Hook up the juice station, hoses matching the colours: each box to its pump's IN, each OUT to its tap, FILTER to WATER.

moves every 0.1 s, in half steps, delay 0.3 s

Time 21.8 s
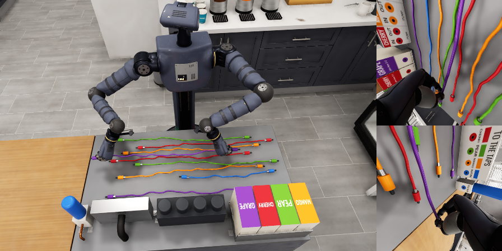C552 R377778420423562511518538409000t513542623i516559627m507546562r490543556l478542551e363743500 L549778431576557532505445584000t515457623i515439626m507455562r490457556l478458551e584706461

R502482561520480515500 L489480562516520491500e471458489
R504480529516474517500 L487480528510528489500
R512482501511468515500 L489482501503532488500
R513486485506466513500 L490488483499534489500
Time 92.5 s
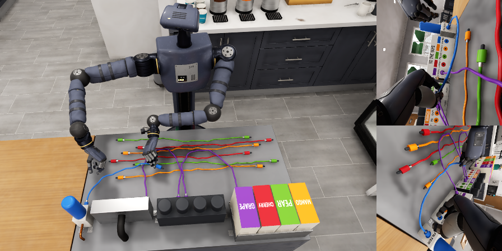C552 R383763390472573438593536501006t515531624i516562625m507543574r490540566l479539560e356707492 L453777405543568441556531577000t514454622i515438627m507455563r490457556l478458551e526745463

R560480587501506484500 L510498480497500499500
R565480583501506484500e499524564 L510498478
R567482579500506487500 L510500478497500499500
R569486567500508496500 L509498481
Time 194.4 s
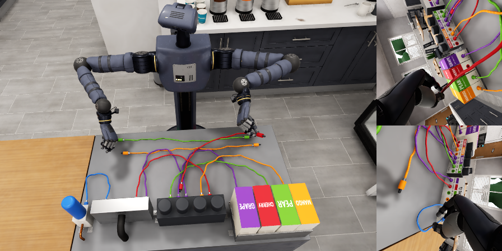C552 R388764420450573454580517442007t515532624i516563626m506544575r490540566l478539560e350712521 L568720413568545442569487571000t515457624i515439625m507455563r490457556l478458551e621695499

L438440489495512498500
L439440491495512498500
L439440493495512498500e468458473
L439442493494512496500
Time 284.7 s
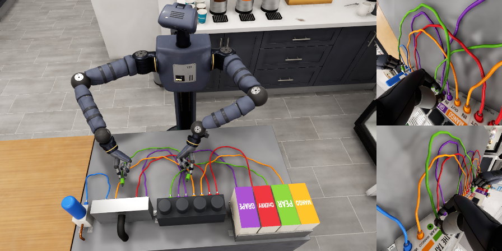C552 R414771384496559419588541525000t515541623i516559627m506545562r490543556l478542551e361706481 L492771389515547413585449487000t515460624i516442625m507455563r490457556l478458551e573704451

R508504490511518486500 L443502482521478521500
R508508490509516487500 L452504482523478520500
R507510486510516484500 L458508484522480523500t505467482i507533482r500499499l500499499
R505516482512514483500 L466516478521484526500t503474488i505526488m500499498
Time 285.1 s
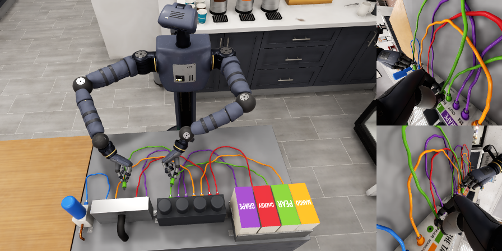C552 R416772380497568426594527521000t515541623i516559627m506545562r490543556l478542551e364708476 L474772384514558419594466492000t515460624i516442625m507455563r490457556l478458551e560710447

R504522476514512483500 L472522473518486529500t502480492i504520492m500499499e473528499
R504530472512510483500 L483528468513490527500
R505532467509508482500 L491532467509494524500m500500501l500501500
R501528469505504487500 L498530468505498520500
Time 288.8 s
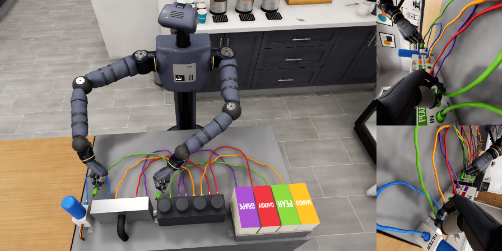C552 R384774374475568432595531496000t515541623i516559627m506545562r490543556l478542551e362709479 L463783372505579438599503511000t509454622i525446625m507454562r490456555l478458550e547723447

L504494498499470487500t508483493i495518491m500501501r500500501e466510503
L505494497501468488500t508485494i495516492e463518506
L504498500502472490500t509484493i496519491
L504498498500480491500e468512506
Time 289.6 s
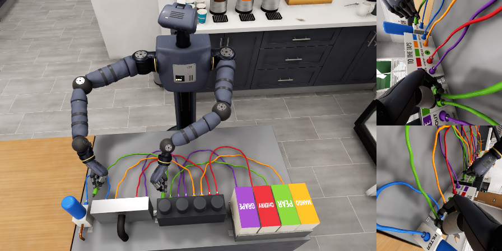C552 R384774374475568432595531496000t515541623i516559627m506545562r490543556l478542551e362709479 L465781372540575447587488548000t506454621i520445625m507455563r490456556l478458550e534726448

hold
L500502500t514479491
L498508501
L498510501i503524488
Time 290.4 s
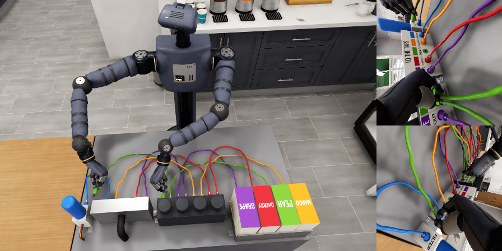C552 R384774374475568432595531496000t515541623i516559627m506545562r490543556l478542551e362709479 L465782372542575449585486550000t504454621i518446625m507455563r490456556l478458550e532727449

L499500489t514474487i504528484
L496502486t515470483i505531480
L492508484t516466480i506533477
L493510485t516465479i506532477
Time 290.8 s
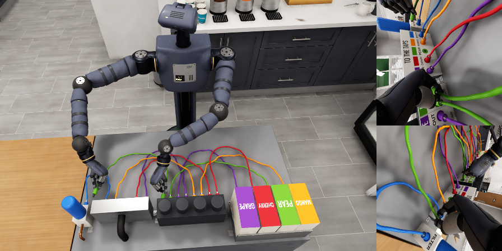C552 R384774374475568431595531496000t515541623i516559627m506545562r490543556l478542551e362709479 L465783372542575449585486550000t504454621i518448624m507455563r490456556l478458550e532727449

hold
Li506529479
hold
hold
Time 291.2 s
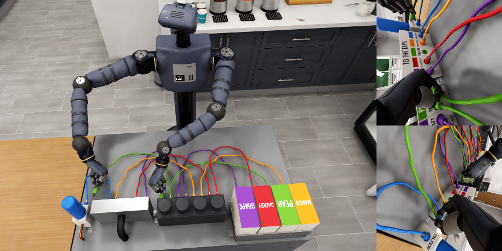C552 R384774374475568431595531496000t515541623i516559627m506545562r490543556l478542551e362709479 L464784370542575449585486550000t502454620i519453622m507455563r490456556l478458550e528728450

hold
hold
hold
L501498502
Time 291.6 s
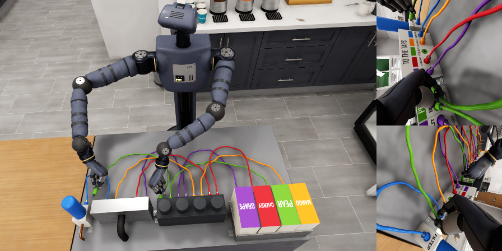C552 R384774373475568432595531496000t515541623i516559627m506545562r490543556l478542551e362709479 L464784369542575449585486550000t502452620i519454622m507455563r490456556l478458550e528728450

R502498504 L502490510
R502494510 L505482520
R505490515501498502500 L509474533497506499500
R504488518501496502500 L513468542494514496500
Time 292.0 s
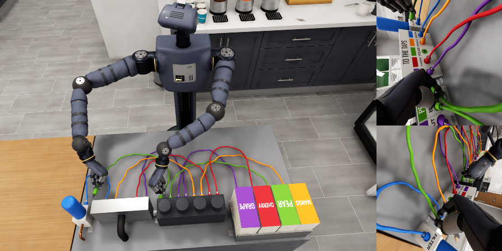C552 R384774374475568432595531496000t515541623i516559627m506545562r490543556l478542551e362709479 L464784370542575449585486550000t502452620i519454622m507455563r490456556l478458550e528728450

R507488519502492504500 L520470544490524493500
R506490517502490504500 L526476541488530492500
R508494516500488504500 L528482536487534491500
R507494515499488503500 L527484534487534491500
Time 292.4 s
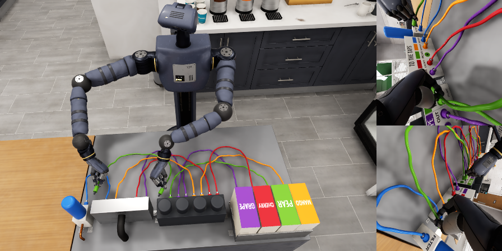C552 R385773377476569431595532499000t515541623i516559627m506545562r490543556l478542551e361708481 L466778376540572443588486545000t502452620i518454622m507455563r490456556l478458550e537726448

R508494516499486503500 L529486533485532491500
R507496519497486503500e493494514 L534488535486532493500e571480507
R510496522495486504500 L543488540488532492500e576480511
R514494525493488503500 L553486544487528491500e578482517
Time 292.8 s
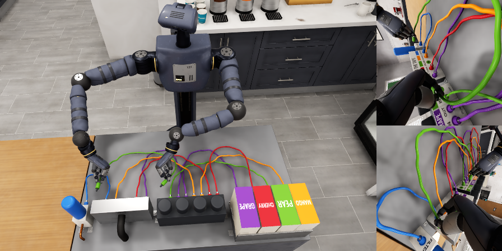C552 R386771380480568429594535507000t515541623i516559627m506545562r490543556l478542551e359708484 L471774384528563428596484523000t502452620i518454622m507455563r490456556l478458550e553723448

R519494531490494502500 L562488548492514488500
R520496535490500502500 L567488550498500486500
R522496534487504501500 L570488551500488485500
R522498534487508501500 L572492551502480486500
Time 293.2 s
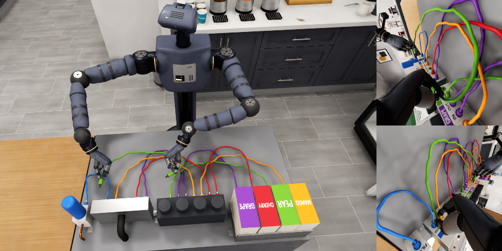C552 R389770385485564425592538514000t515541623i516559627m506545562r490543556l478542551e357707488 L480771392516554417598479505000t502452620i518454622m507455563r490456556l478458550e569720450

R524502533489512501500 L575496547502474486500
R527500529490514498500 L576496544504472485500e529482511
R527502529490516498500 L577498542505474487500
R527502529493516499500 L578498541505474487500
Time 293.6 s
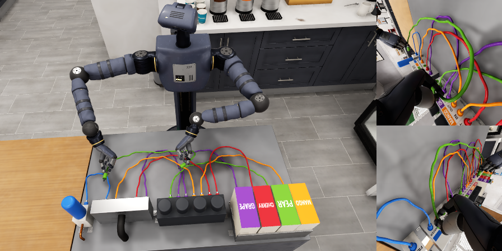C552 R393769392481557420591540506000t515541623i516559627m506545562r490543556l478542551e354707496 L495769403528552419594469513000t502452620i518454622m507455563r490456556l478458550e580717454

R527504529497518497500 L578502541505472487500
R528502527498520496500 L578502539503472488500
R530504526498522496500 L579504536504474489500e531492519
R529504524498524496500 L580504536505474491500
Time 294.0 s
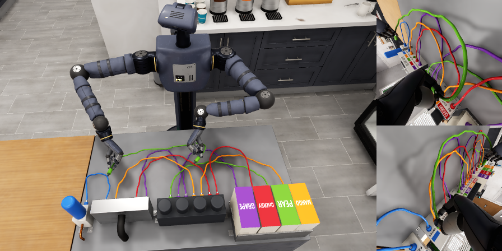C552 R399770398472553420592539494000t515541623i516559627m506545562r490543556l478542551e353708501 L513768413547550428587460529000t502452620i518454622m507455563r490456556l478458550e587715458

R529506524499526494500 L580506536506472493500
R529508524499526494500 L580508536504472494500
R529508524499526494500 L579510534502472495500
R528510522498528492500 L579512534501472497500
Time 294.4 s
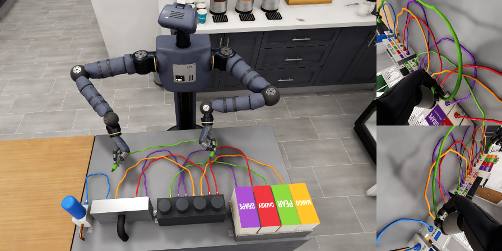C552 R404771404461553425591536478000t515541623i516559627m506545562r490543556l478542551e353709501 L530769421564548440577453544000t502452620i518454622m507455563r490456556l478458550e594714462

R528512522496528491500 L581514533502470499500i506528480e541504541
R528514522496528491500e514508463 L581514533500470500500e542500544
R527514521497530493500 L580516529497468503500e540504548
R526516519497530493500 L575520529495466504500e537508547
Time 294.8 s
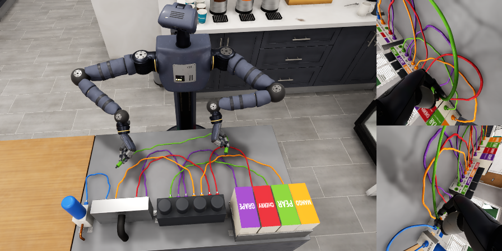C552 R410773409450555433586531460000t515541623i516559627m506545562r490543556l478542551e354711497 L548771429576548455565451558000t502453620i519454622m507455563r490456556l478458550e602715470

R525518517496530491500 L569522525494466505500
R522516514494528492500 L561522522491466504500
R519516513495524494500 L555522519489464505500
R517516512496522495500 L549524515488466508500
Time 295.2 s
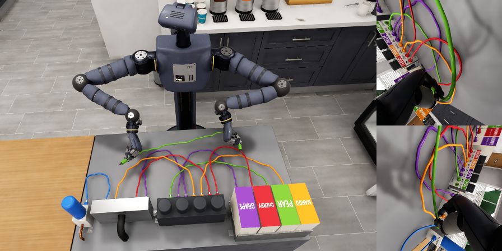C552 R415776414440556444577524441000t515541623i516559627m506545562r490543556l478542551e358713488 L565775437583549474550454573000t502453620i519454622m507455563r490456556l478458550e611716480

R514516511497522495500 L543524513487468510500
R513516509497522493500 L539524513488468512500
R511514506498520492500 L535522508488470517500
R509514505500520491500 L530524508486472517500
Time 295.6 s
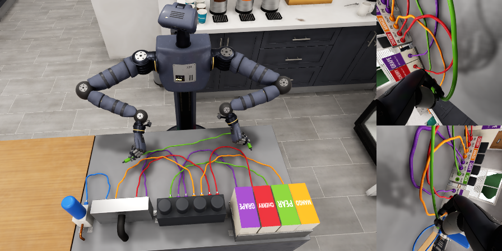C552 R419780417433558453566518427000t515541623i516559627m506545562r490543556l478542551e362718480 L576780441585552491532463587000t502453620i518454622m507455563r490456556l478458550e615719487

R509514505499520489500 L528526509482474519500
R509514505499518489500 L526528508480478518500
R506512504499516489500 L521530508479484516500
R504514505500512491500 L517530508479488512500
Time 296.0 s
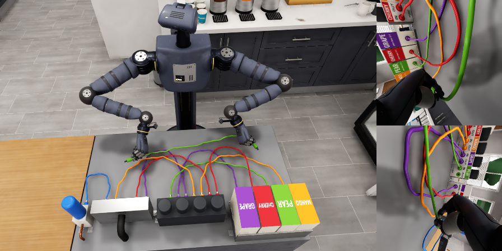C552 R421783419430562463555514418000t515541623i516559627m506545562r490543556l478542551e367722474 L583786444579561504515475596000t502453620i518454621m507455563r490456556l478458550e618721493

R503510501501508493500 L511524506483492506500e506504513
R502506499500504496500 L506516504488496503500e502500504
R500504500
L501502502
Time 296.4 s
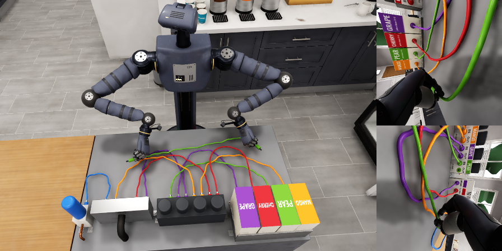C552 R423786420432567471547510412000t515541623i516559627m506545562r490543556l478542551e369725472 L587793445571570503505491599000t502453620i518454621m507455563r490456556l478458550e621723500

hold
hold
L500500500t518467481i505527481l500500501
Lt516480490i503515490m500500502r500502502l501501502
Lt513505501i499493501m499501507r500501503l501502505
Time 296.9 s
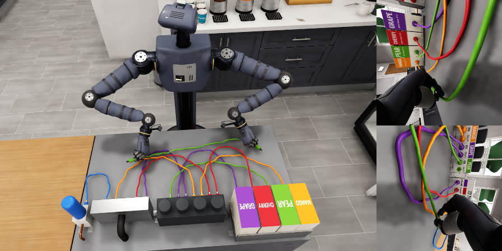C552 R423787420432568472546509412000t515541623i516559627m506545562r490543556l478542551e369726472 L588794446571571501504494600000t502453620i518454621m507455563r490456556l478458550e621723500

Lt510521504i497478504m499503508r500502508l501503506
Lt511524505i496474505m500501508r500502507l501501506
Lt510519503i497479503m500500502
Lt504507501i499494501m500500502r500500502l501500502
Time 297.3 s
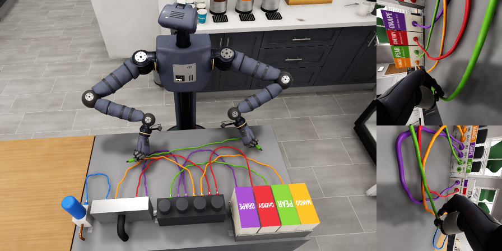C552 R423787420432568471546509412000t515541623i516559627m506545562r490543556l478542551e369726472 L588794445571571501504494600000t502453619i519455620m507456565r490458558l478460553e621723500

Lt502500500m500500502r500500502l500500501
Lt499498500i500503500l500500501
hold
hold
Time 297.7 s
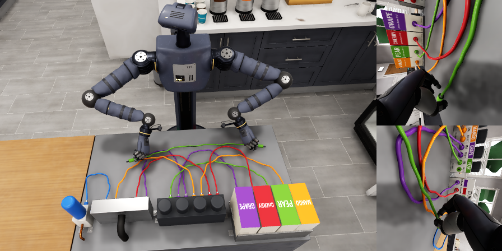C552 R423787420432568471546509412000t515541623i516559627m506545562r490543556l478542551e369726472 L588794445571571501504494600020t516477625i515428626m506457572r490460565l479461559e621723500

hold
L500496500
L500478500
L500462500
L500456500
L500460500
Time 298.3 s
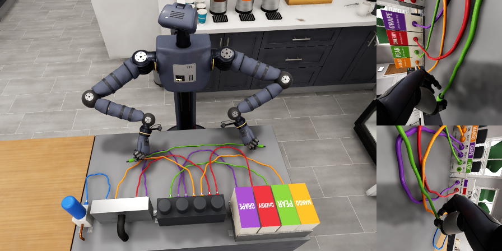C552 R423787420432568471546509412000t515541623i516559627m506545562r490543556l478542551e369726472 L588794445571571501504494600017t515475625i515431626m506457574r490460566l479461560e621723500

L500476500
hold
hold
L507512501496508500500t500495500i500506500
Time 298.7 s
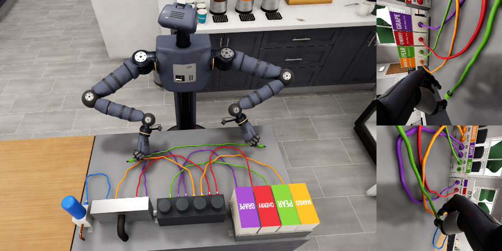C552 R423787420432568471546509412000t515541623i516559627m506545562r490543556l478542551e369726472 L588786445571571501504494600017t515475625i515431626m506457574r490460566l479461560e622720503

L512526501494516501500
L514538502494518501500t500495500i500506500
L513542500494514501500t501495499i501506499r500500499
L511536499496508500500t502484495i503517494m500500498r500500497l500500498
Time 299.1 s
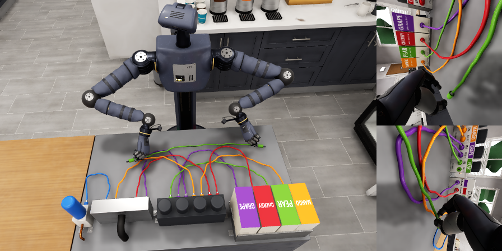C552 R423787420432568471546509412000t515541623i516559627m506545562r490543556l478542551e369726472 L588786445571571499506496600015t515474625i515432626m507457574r490460566l479461560e623720504

R500500500 L504524498t500499500i500499500m500499500r499500500l501500500
Li499494501r500500501l500500501
L501506502t499507502i498492502l500500501
Lt500503501i499497501
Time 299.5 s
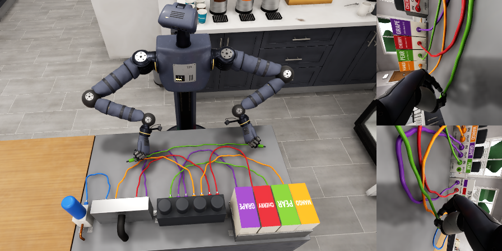C552 R423787420432568471546509412000t515541623i516559627m506545562r490543556l478542551e369726472 L591793445570570489516500599000t516465623i516443624m507457574r490460565l479461559e624721509

hold
Rt507541473i511452467 Lt500496500i500503500
Rt509546467i513448460 Lt500493500i501506500
Rt509546466i513448459 Li501506500
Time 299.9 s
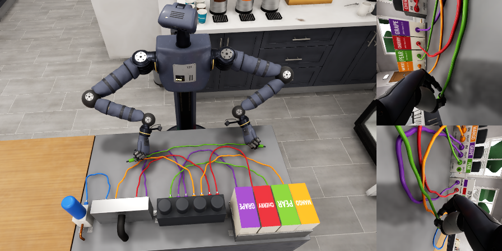C552 R423787420432568471546509412000t515541623i516559627m506545562r490543556l478542551e369726472 L591795445570570488517500599008t515469624i515437625m507456574r490460566l478461560e624721508

Lt500494500i501506500
Rt509544467 Lt500498499i500503499
Lt502482493i503518492m500501499r500500499l500500499
Lt505462480i508538478m500500497r500500497l501500497
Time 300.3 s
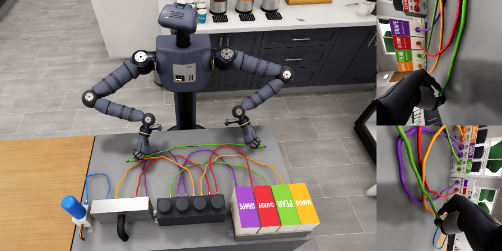C552 R423787420432568471546509412000t514543623i516560626m506545562r490543556l478542551e369726472 L591795445570570489516500599001t515464625i516441626m507456574r490460566l478461560e624721508

Lt509449464i513550461
Lt508451466i512548463m500500497r500500497l501499497
Rt509535475i512445465r500500499 Lt506457473i510544470m500500497r500500497l501499497
Rt507529482i510450472m500501499r500501498l500501499 Lt505465480i508540477m500500497r500500497
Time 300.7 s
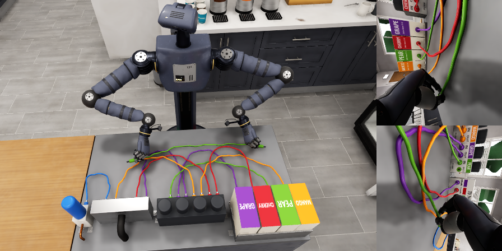C552 R423787420432568471546509412000t514547621i515563626m506545562r490543556l478542551e369726472 L591795445570570489516500599000t515462624i516443625m507456573r490460565l479461558e624721508

Rt506523487i508456479m500501498l500501498 Lt504473487i507534484m500500497r500500497l500500498
Rt505516492i506463485 L500498500t503477490i505530487m500500497r500500497l500500498
R500492500t505516492m500499500l501500500 L500490500504500498500t503476489m500500497l500500498
R500482500500500504500 L499480498508500498500m500500497r500499497l500499498
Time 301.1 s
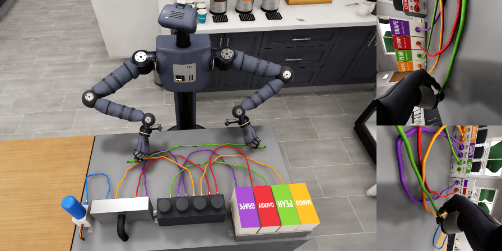C552 R423787420432568471546509412000t513548621i515565627m506545562r490543555l478542551e369726472 L591795445570570489516500599000t515458623i516441626m507456569r490460561l479460555e624721508

R500474500500498509500t505520491m500499502r500500501 L497470499515500493500
R503472501502498510500 L497464499516500488500i505529486m500499498l500499499
R502480499 L499474498512502488500m500499498r499499499l500499499
L499488498
